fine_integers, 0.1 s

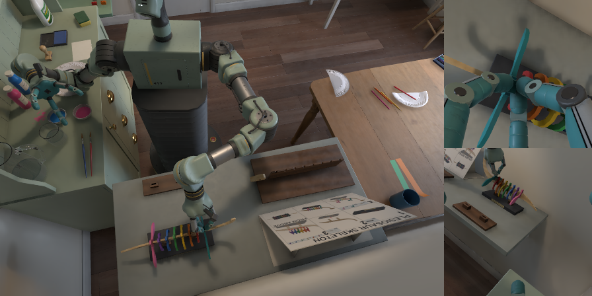R 266 -362 260, 74 67 -7, 65 -74 -18, 142, tips 0 -82 147, 71 41 147, -71 41 147. L 676 136 145, 55 13 -82, 79 -40 47, 2, tips 0 6 145, 11 -7 146, -7 -3 144. Base. Camera 796 158 1017, -43 6 -90, 3 100 5
26619,-36213,26002,-18671,-5250,-16202,14210,0,-8181,14668,7070,4080,14674,-7070,4080,14674,67573,13612,14531,23273,15773,8155,222,0,645,14526,1140,-737,14615,-667,-296,14434,0,0,0

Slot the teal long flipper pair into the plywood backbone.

26619,-36222,25998,-18681,-5264,-16203,14210,0,-8180,14669,7068,4079,14675,-7068,4079,14675,67553,13604,13893,23271,15776,8157,0,0,-182,14140,-76,61,13906,250,111,13919,1,-15,-2
